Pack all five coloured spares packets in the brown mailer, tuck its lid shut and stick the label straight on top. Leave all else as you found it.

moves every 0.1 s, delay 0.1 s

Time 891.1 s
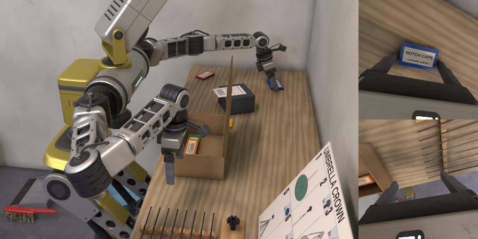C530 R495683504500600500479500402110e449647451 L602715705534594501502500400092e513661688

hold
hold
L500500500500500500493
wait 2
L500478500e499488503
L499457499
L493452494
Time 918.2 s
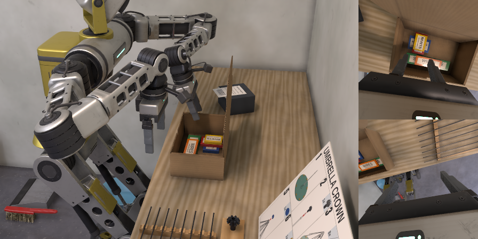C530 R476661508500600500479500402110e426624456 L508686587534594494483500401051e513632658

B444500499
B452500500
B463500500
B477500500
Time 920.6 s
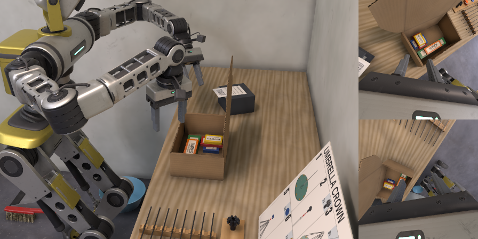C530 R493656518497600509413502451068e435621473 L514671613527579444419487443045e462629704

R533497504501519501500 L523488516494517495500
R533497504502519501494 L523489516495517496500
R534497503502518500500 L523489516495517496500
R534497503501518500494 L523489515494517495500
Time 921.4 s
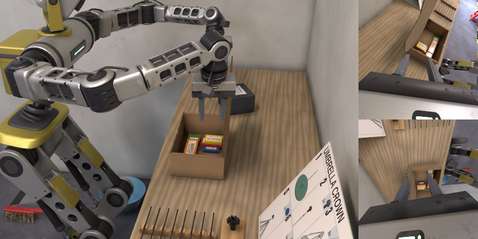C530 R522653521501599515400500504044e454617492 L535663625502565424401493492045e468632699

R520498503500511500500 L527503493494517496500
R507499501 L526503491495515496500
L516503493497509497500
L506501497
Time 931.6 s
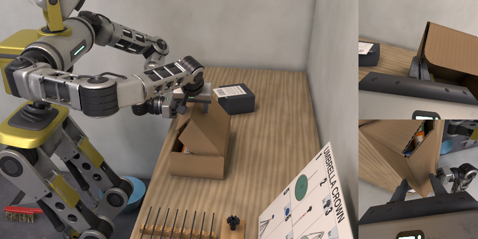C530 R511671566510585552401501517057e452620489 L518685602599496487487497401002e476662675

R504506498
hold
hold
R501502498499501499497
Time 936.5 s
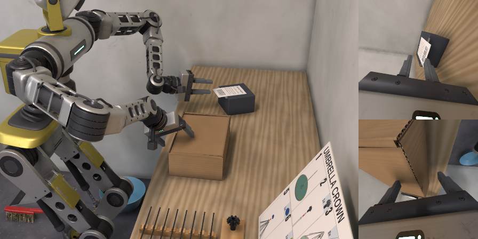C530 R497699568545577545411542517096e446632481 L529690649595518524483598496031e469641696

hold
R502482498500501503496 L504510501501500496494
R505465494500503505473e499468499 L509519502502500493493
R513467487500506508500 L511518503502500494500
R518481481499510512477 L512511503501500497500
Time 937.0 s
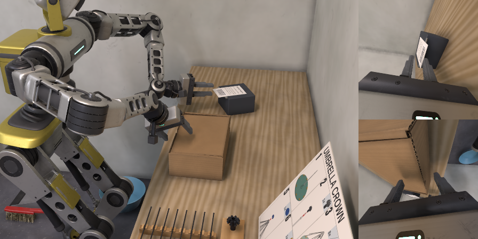C530 R498692567543579544410539519069e445625481 L531694650596512525488599497024e471644693

R522488478498512514500 L513507504500500499500
R522490477498512515477 L513504504500500500476
R522490477499513515500 L508501502500500500500
R521489477499513515478
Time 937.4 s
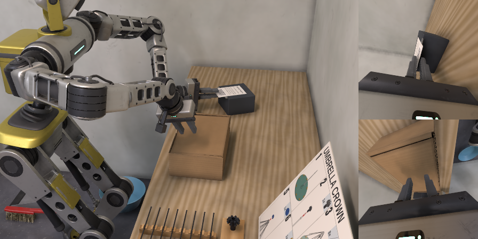C530 R507685558533587536408521533022e446618483 L537697651596509525492600498001e472646691

R522490477498512515500 L504503501
R521490479498512514500
R513494487499508508500
hold
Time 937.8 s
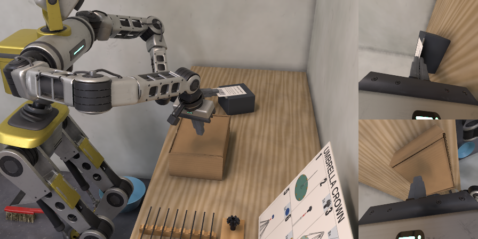C530 R516680548519593530413502550000e450616487 L537697651597508525493600498000e472646691

R501501499500500500500
hold
hold
hold
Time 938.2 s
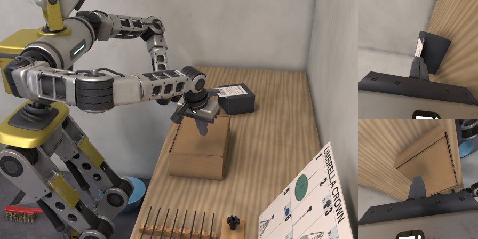C530 R517680547518594530414500552000e450616488 L537697651597507525493600498000e472646691

hold
hold
R501501501
hold
R501501500
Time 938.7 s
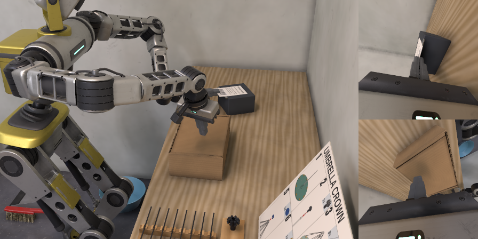C530 R517680547518594529414500552000e451616488 L537697651597508525493600498000e472646691

hold
hold
L504494501
L506485501
L509474502
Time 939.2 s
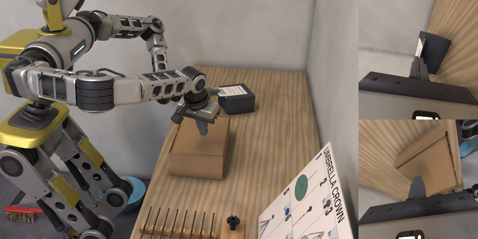C530 R517680547518594529414500552000e451617488 L538694651596508525492600498000e471645693

L509471501e497482509
L504473494500502500500e499484506
L498479484500503500500
L489489469500505500500
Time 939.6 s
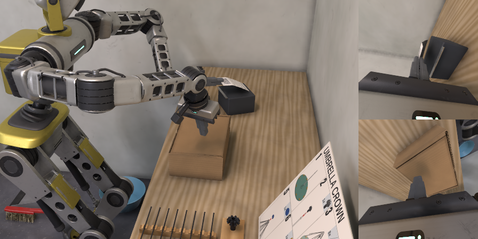C530 R517680547518594529414500552000e451617488 L540683649597509523491600498000e471639695

L482496456500507500500
L478500451500508500500e517509477
R500500500 L478500451500508500500e518509473
L478500450500508500500e518510471
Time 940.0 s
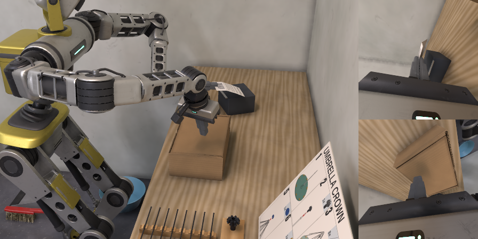C530 R517680547518594529414500552000e451616488 L531682629599509512491600499000e478642686

L478500450500508500500e517512468
L478500450500508499500e515514465
L478500451500508500500e513513464
L478500451500508500500e511512463
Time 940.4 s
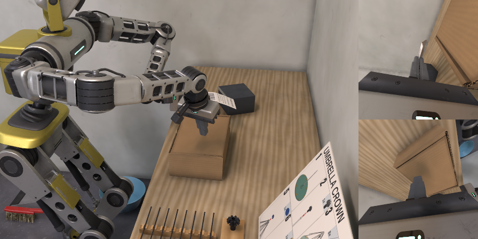C530 R517680547518594529414500552000e451617488 L523682610600509501491600500000e483646675

L478500451500508500500e509512461
L478500450500508500500e507512460
L478500450500508500500e505511460
L478500451500508500500e502510460
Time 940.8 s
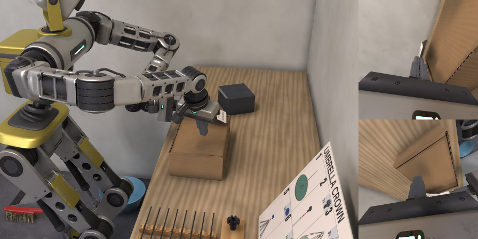C530 R517680547518594529414500552000e451617488 L513682588599509490491600501000e487652658

L479501454500508500500e500509463
L487500471
L495500490500502500500
hold
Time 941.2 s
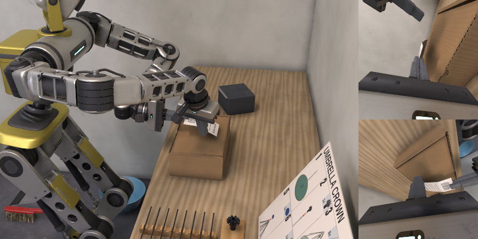C530 R517680547518594529414500552000e451617488 L506682573598509481491600502000e487656643

hold
hold
hold
R509505521 L500509501e496509503
R518511542 L499518502e491519506
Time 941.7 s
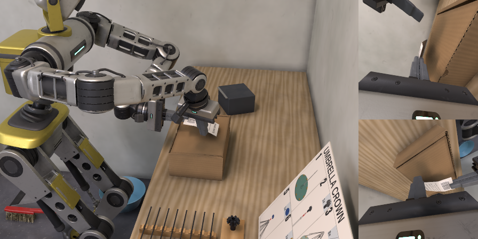C530 R518681550518594530414500552000e453617490 L506683573598509481491600502000e486657644

R520514549 L500520503e488523507
R517515543 L500516501e489520507
R511519530500499500500 L499509500500500500500
R505524518
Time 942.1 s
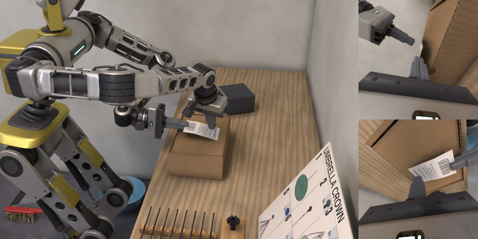C530 R525687567517594529414500551000e461620503 L506690574598509481491600502000e483664646

R502522507 L500500500
R500517502
R500509500
hold
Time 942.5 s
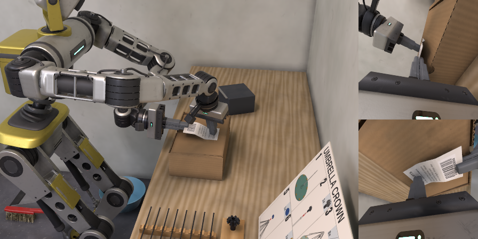C530 R526694570517594530414500551000e463625508 L506690574598509481491600502000e482665646

hold
L500497500500500500513
L497494500
L485494502e494510502
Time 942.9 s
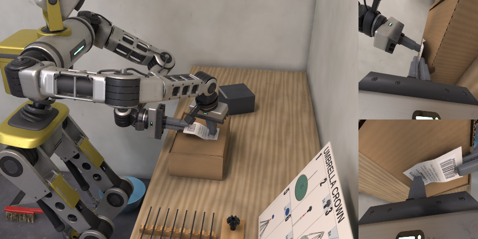C530 R526694570518594530414500551000e463625508 L506689574598509481491600502013e482664646

L475493507e487520510
L484487523500505500500e487513537
R500505500 L500479538500510500515e492492564
R500498500 L509478546500511499500e494473574
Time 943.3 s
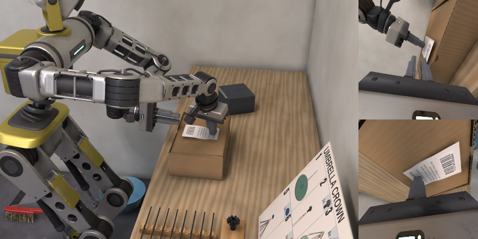C530 R526694570518594530414500551000e463625508 L499684581597509476491600502026e479669653

R497491501 L512481547500510499516e489462572
R482490504 L513483548500508500500e480457571
R468497505 L513484549499508500516e468454569
R476508503e495493491 L513484549499508500500e455453565
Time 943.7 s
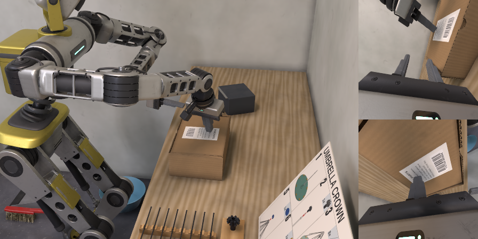C530 R521691571517594529414500551000e463622506 L504676601592509463492600503058e474655685

R491515501 L513486546500507500500
R499511501 L508492529
hold
hold
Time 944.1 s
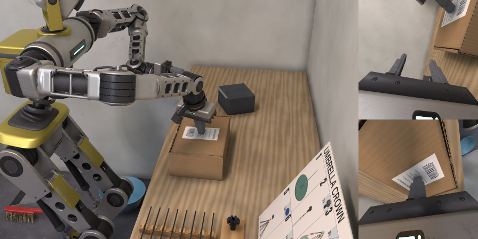C530 R517694571518594530414500551000e461621504 L508671616589509455492600504060e456639707

L501501500
R500505500
R500497500
R497490501
R482490504
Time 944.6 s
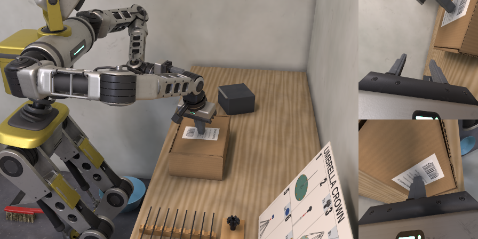C530 R517694571517594529414500551000e461621504 L508671616589509456492600504060e455639707

R468499506
R476509504
R492515501
R499512500
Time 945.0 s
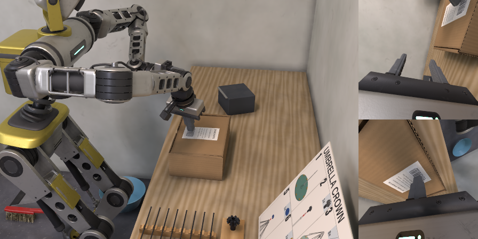C530 R508693573518594529414500551000e459618501 L508671616589509456492600504060e455639707

hold
hold
R499488498
R497471494500500501513
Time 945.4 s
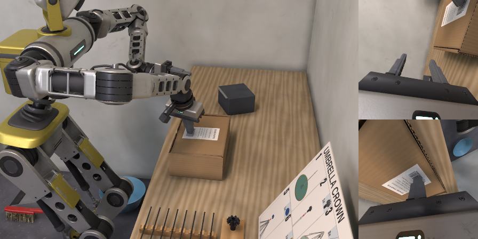C530 R507694573518594529414500551000e460619501 L508671616589509456492600504060e455639707

R494465484
R489474472500500500527
R487482462e476489470
R486486459500500500514e472491468
